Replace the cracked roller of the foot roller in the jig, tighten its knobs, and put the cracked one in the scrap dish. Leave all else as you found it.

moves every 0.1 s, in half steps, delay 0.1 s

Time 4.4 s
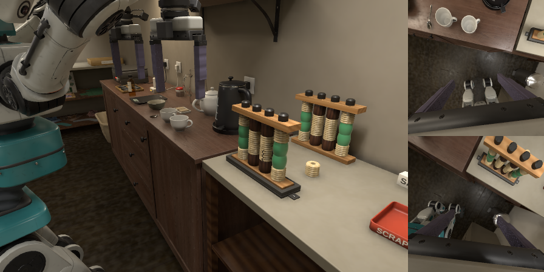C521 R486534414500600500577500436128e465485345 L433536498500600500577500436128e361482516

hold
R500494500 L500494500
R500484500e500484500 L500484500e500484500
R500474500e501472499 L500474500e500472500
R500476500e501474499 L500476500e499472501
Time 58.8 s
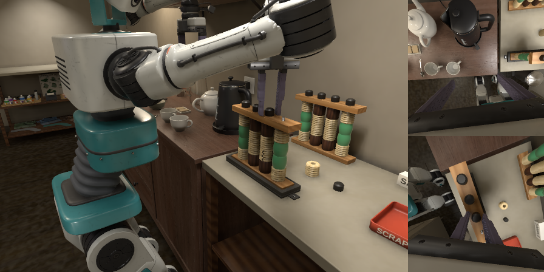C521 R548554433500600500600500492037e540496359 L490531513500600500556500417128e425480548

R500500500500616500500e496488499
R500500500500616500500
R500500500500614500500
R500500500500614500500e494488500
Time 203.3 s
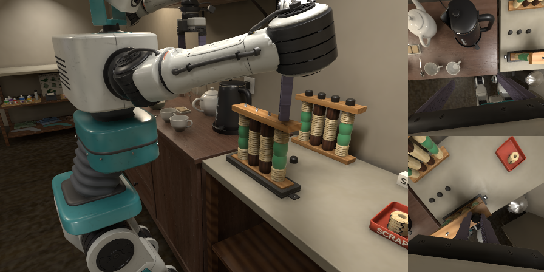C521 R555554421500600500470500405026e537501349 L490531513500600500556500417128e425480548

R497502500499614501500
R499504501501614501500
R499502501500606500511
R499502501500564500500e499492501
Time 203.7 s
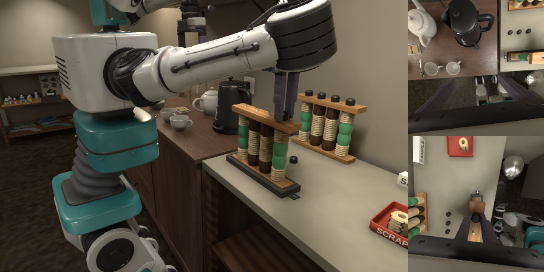C521 R555554421500600500408500462026e537499349 L490531513500600500556500417128e425480548

R499500501501514501500
R500498500501454501500
R500498500500408500500
R500500500500388500500e501504501
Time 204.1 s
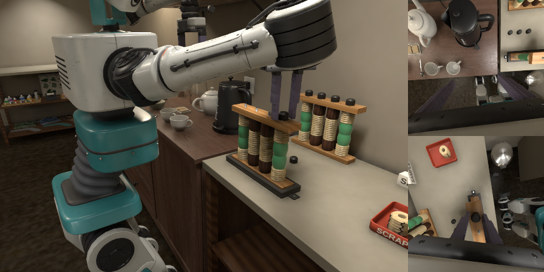C521 R555554421500600500403500474037e537499349 L490531513500600500556500417128e425479548

R500500500500384500500
R501500501500384500500
R500500500500384500500
R500500500500384500500e500500500
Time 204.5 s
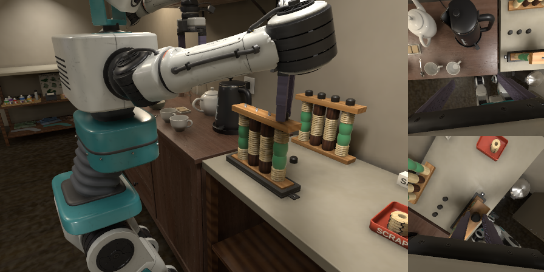C521 R555554421500600500457500410037e537501349 L490531513500600500556500417128e425480548

R500500500500384500500
R500498500500384500500
R500500500500386500500
R500502500500386500500e501504501
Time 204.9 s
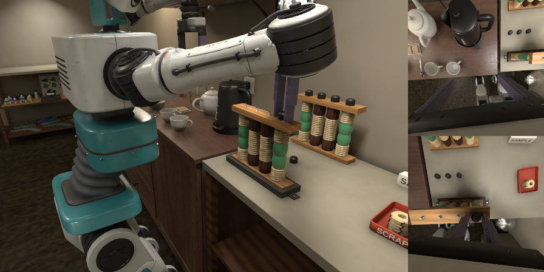C521 R554554421500600500543500410037e538502349 L490531513500600500556500417128e425480548

R500502500500384500500
R500500500500384500500
R500500500500384500500
R500500500500384500500e500502497
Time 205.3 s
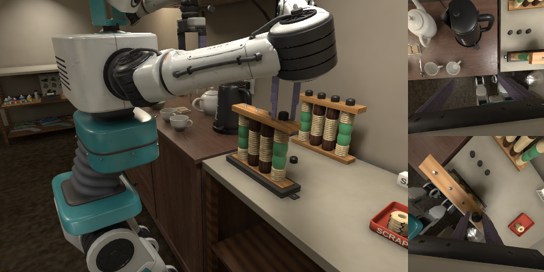C521 R555554421500600500597500475037e538503350 L490531513500600500556500417128e425480548

R500500500500384500500
R500500500500384500500
R500500500500386500500
R500500500500386500500e500500500
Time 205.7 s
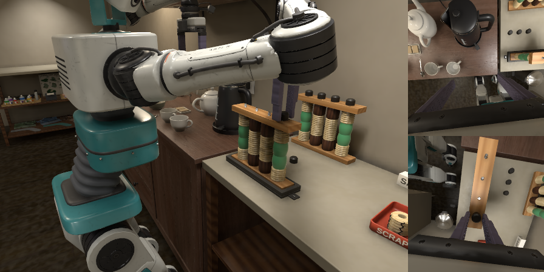C521 R554554421500600500580500559037e539505350 L490531513500600500556500417128e425480548

R500500500500384500500
R500498500501384499500
R500500500500384500500
R500500500500384500500e500500500
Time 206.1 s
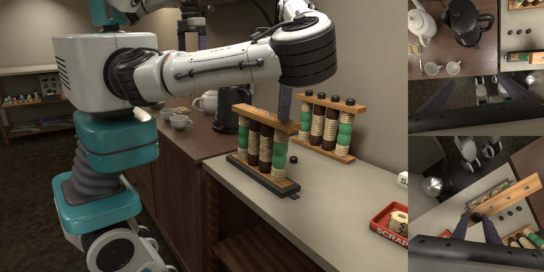C521 R555554421500600500506500600037e539506350 L490531513500600500556500417128e425480548

R501500501500392500463
R500500500500434500500
R500502500501478501500
hold
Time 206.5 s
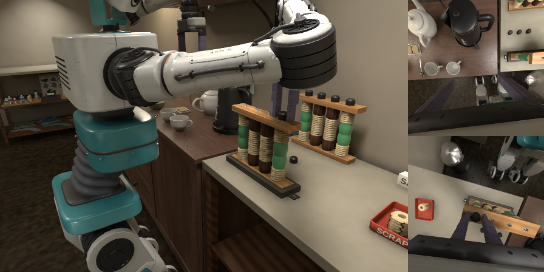C521 R555554421500600500438501578027e539506350 L490531513500600500556500417128e425480548

R500500500500500500500
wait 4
R500502500
hold
hold
R500502500500550500500
R500502500500598500500
